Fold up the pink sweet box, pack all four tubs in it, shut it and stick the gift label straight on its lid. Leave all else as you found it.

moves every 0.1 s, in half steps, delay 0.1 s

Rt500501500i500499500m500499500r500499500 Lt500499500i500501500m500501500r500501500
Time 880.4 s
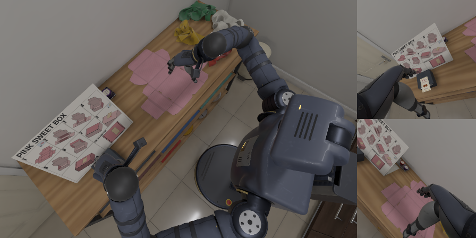C568 R500650356500600500410500543096t515488623i521606624m504606625r487607622l472604602e566643399 L444650264500600500590500457096t515512623i521394624m504394625r487393622l472396602e471660199

R500512524502502504500t500509501i500491501m500491500r500491500l500493504e527500511 L498510524500500504500t500491501i500509501m500509500r500509500l500507504e496494502
R500532560507504507500t500511501i500487501m500488500r500488500l500491505e561510524 L499528564501498508500t500489501i500513501m500512500r500512500l500509505e497484508
R501546586509506509500t500515501i500486501m500488500r500488500l501491504e577528530 L499540593501498512500t500485501i500514501m500512500r500512500l501509504e493476515
R502552596507506511500t500513500i500488500m500488500r500488500l501490504 L498544601503500512500t500487500i500512500m500512500r500512500l501510504e491482533
R502550594507506511500t500513500i500488500m500488500r500488500l500492503 L496544599503500512500t500487500i500512500m500512500r500512500l500508503e487500552
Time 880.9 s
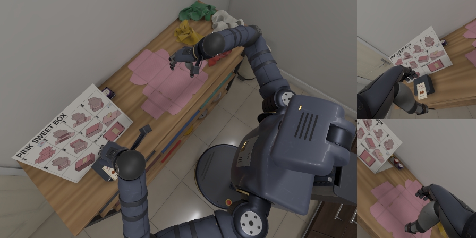C568 R500657369495600505411494546076t515501624i521591626m504594625r488594622l472595607e576646403 L443656278494600501590506458076t515499624i521409626m504406625r488406622l472405607e470657201

R501548588509504511500t500513500i500489500m500488500r500488500l500487502 L496544595503500512500t500487500i500511500m500512500r500512500l500513502
R501548588507504509500t500513500i500488500m500488500r500488500l500487501 L498546595503500514500t500487500i500512500m500512500r500512500l500513501
R501550592505504510500t500511500i500488500m500488500r500488500l500490500 L498544597503500514500t500489500i500512500m500512500r500512500l500511500
R503550592505506510500t500509500i500488500m500488500r500488500l500491499 L498546597501500512500t500491500i500512500m500512500r500512500l500509499
R503552590507506509500t500509500i500494500m500490500r500493500l500491499 L498546597501500512500t500491500i500506500m500510500r500510500l500509500
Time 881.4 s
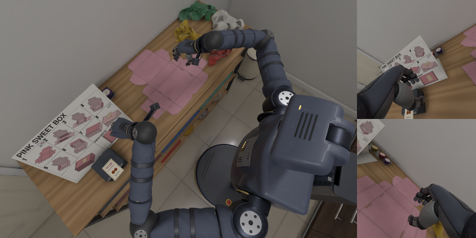C568 R500670394487599511414483549039t515520624i521573626m504575625r488575622l472578610e595655407 L442668304483599502589516458039t515480624i521427626m504425625r488425622l472423610e468660217

R501552590507506511500t500502500i500495500m500495500r500495500l500496500 L498546595501500514500t500498500i500505500m500505500r500505500l500504500
R501552588507506513500t500503500m500497500r500497500l500496500 L495546593501500514500t500497500m500503500r500503500l500504500e507510570
R501552588507506513500t500502499i500496499r500497500 L496548595503500514500t500498499i500503499
R501554588507508513500t501511497i500494498m500497499 L498546595503500514500t501489497i500506498m500503499
R501554588507508513500t500503499i500499499m500499499 L498548595501500514500t500497499i500502499m500501499
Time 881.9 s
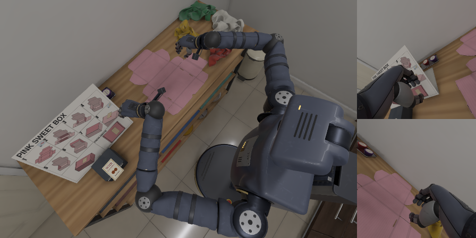C568 R500684418477596518419471552025t515526624i521565625m504567625r488567622l472569609e609661406 L440681330472596503587527458025t515474624i521435625m504433625r488433622l472431609e469663238

R501556586508508515500t500507498i500497499m500498499 L497548593502500516500t500493498i500504499m500502499
R501558584508508515500t499494501i500504501m500501500 L497550593504500516500t499506501i500496501m500499500
R500560582508508515500t500500501i500500501m500499500 L497552593503500514500t500499500i500499500m500501500e536512575
R500566576507508513500t501505499i500498500m500498500 L497554591503500514500t501494499i500502500m500502500e540500578
R499576564507508511500t501511498i500494499 L497554589503500514500t501489498i500506499e548500580
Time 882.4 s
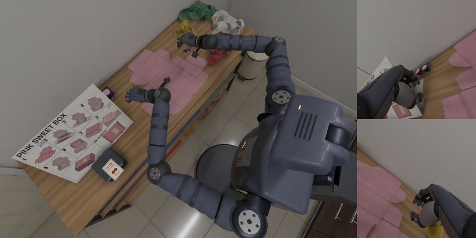C568 R499700442467591526428458555021t515529623i521564625m504565625r488567622l472569609e613664405 L439694355460592504583538459020t515470623i521436625m504434625r488433622l472431609e477668259

R498562542505506508500t500496501i500503500m500501501 L496562583503500514500t501491498m500503500e556512581
R500528518t499492502i500505501 L497572573503500512500t499508502i500495501m500498501
L499558548503500508500m500497501
Rm500501500 L498526518t499511503
L498504500
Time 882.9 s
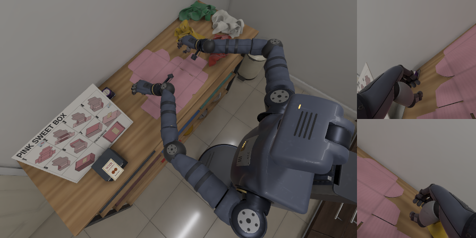C568 R499710450464588529432453556023t515528624i521566625m504566625r488567622l472569609e612668405 L439709373451587506579546459020t515470624i521435625m504434625r488433622l472431609e491672279

hold
hold
hold
R500526496 L500526500
R497548492 L500548498
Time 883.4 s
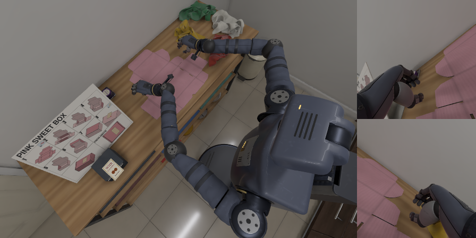C568 R499710450464588530432453556024t515527624i521566625m504566625r488567622l472569609e612668405 L438710373451587506579547460024t515473625i521434625m504434625r488433622l472431609e492672279

R497546492 L502548498
R498528498 L500530500
R500520500 L502520500
R502518498 L502516500
R500512498 L500512500
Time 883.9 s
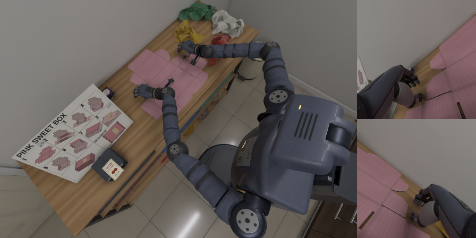C568 R499719448464588530432453556023t515528624i521566625m504566625r488567622l472569609e610671405 L439719373451587506579547460022t514471624i521434625m504434625r488433622l472431609e494677280

R498510500 L498510500
Rt500496501 Lt501504501
Lt502505501
R498508500t501495502 L498508500t502506501
R499504486t501494502 L505506493t502507501
R499502470 L511502485t502508502
R494502460t501492501 L504500476t502509502
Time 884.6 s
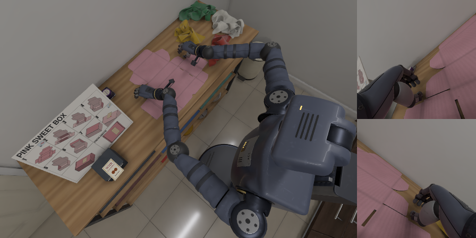C568 R499719447464588530432453556020t515531624i521566625m504566625r488567622l472569609e611671405 L439719372451587506579547460020t515468623i521434625m504434625r488433622l472431609e494678279

R488502459t501492501 L489502469t501509502e472500467
R486504459t501492501 L482506464498502500500t500508501e468498463
R486504459500502500500 L482506462t498508501
R490506457t502494501 L486506457t497508501
R493506454 L489506455t496508501
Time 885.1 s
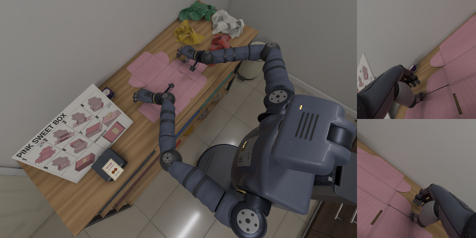C568 R497719437464588530432453557024t514527624i521566625m504566625r488567622l472569609e610673405 L438718365451587507578547458023t518472624i521434625m504434625r488433622l472431609e486678270

R499506452 L493508454t496508501
R503506449498502498500 L497508454500502500500t496508501
R507506449t503494501e500498500 L501506450t496508501
R509506447500502500500e502498500 L503506447
R512504444e504498500 L509508447t497508502
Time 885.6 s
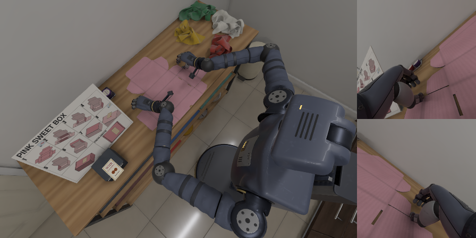C568 R497719425464588530433453558024t515527624i521566625m504566625r488567622l472569609e610673404 L437718353451587508577548458024t515473624i521434625m504434625r488433622l472431609e479679258

R515502446 L511504451498502498500
R509486469 L505488469t499507502e485488469
R501472494 L497474490t500507501e491480491
R499474506t499501500 L496476500t501502500e496484500
Rt498504499 Lt502495499
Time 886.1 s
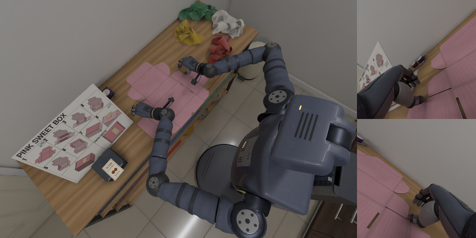C568 R499716416464588531434453558029t517522625i521566625m504566625r488567622l472569609e611672404 L439716344451587508577547457031t513479626i521434625m504434625r488433622l472431609e475677249

Rt498505499 Lt502494499
Lt502494499
R498496498500498498500t500497500i500505500m500505500r500505500l500505500 L504496498502502500500t501501499i500496500m500496500r500496500l500496500
R493474493497488494500t500488500i500513500m500513500r500512500l501511500 L527472489506510503500t500506499i500492500m500492500r500492500l500492500
R487454489495478490500t500480500i500521500m500518500r500516500l500520500 L554450478513518505500
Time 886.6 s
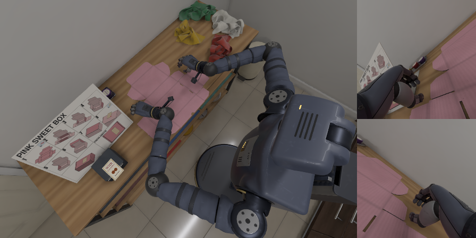C568 R499714416465588531433453558026t515526624i521567625m504567625r488567622l472570609e612671404 L439714344451587508577547457026t515474625i521433625m504433625r488432622l472431609e474677248

R484454484495470488500t500477500i500523500m500520501r500520501l500520498 L575450468517524506500t500505500e482492438
R482468482495468486500t500483500m500517500r500517500 L583464463517528506500e485498435
R480480484495466486500r500512499l500507498 L589478465517530506500e489506433
R478484484495466488500l500504499 L593488468517532506500e496514440
R480486484495468488500 L595496468517532504500e500520444
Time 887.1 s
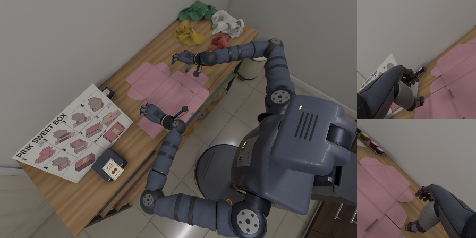C568 R495705412469593518416464540078t515500625i521593626m504593626r488593622l472594607e611667405 L458704337451581531563558448040t515481624i521426625m504426625r488425622l472423609e470676233

R482488484495468488500 L597502468517532504500e503522447
R482490484493466487500 L600510472517532506500e506526457
R482494486493466487500 L598516474517530506500
R482496486495466488500 L594522478517530506500
R482496484495466488500 L591528483517530508500e517544470
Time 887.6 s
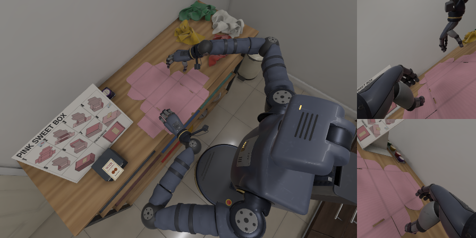C568 R490703407476597504404476513080t515499625i521594626m504594625r487595621l473595607e605665406 L484704331458572556544569443040t515481624i521426625m504426625r488425622l472423609e472683220

R482496484495466488500 L585536487519530510500e520544476
R482500486495466488500 L580544494519530510500e524550481
R480502486495466488500 L565560511515524509500e526554497
R480502484495466488500 L547568525511518505500e526550515
R478504482495466488500 L524548522506510503500
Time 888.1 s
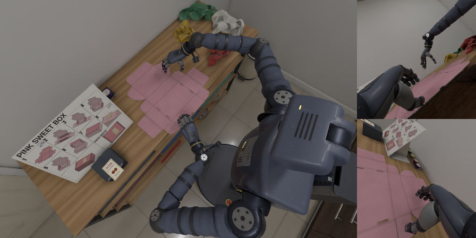C568 R486702403487599493402486483080t515499625i521594626m504594625r487595621l473595607e594667406 L506714330470558575522581446040t515481624i521426625m504426625r488425622l472423609e478696216

R476508480495466488500
R473508475493468489500 L500502500
R471512473493468489500
R469520473493468489500
R471526473493470491500
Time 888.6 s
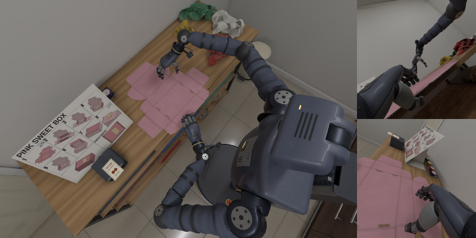C568 R480704397501599485411494455080t515499625i521594626m504594625r487595621l473595607e576669403 L510720332472556578519583447040t515481624i521426625m504426625r488425622l472423609e480700218

R482518482495480494500
R493506493
L502498500
hold
R500506500 L498500502
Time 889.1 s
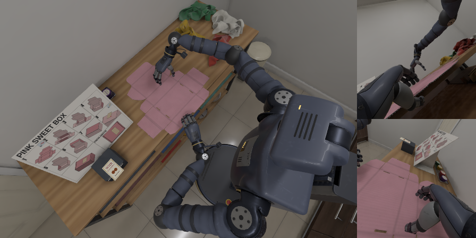C568 R476708393508598482419496442080t515499625i521594626m504594625r487595621l473595607e565670399 L509720332472556578519583447040t515481624i521426625m504426625r488425622l472423609e480700218

R498540498 L487502509
R498572496e502524496 L476506517
R500568498 L472512521
R500542500 L476512521
R500528500 L487496511
